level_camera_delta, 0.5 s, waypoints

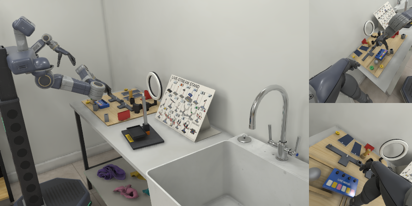R -431 727 2133, -2 100 3, 92 1 39, 86, tips 15 -4 125, 24 97 125, 6 97 125, -10 40 66, -22 39 60. L -707 535 2334, 1 98 -17, -100 0 -10, 96, tips 15 12 123, 21 -106 124, 4 -106 125, -13 -107 122, -28 -104 102. Base. Camera 828, -3 36 93, 100 8 0

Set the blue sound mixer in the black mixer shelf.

R471524550497486498500t500500500i500500500m500500500r500500500l500500500 L500500500 B500500500
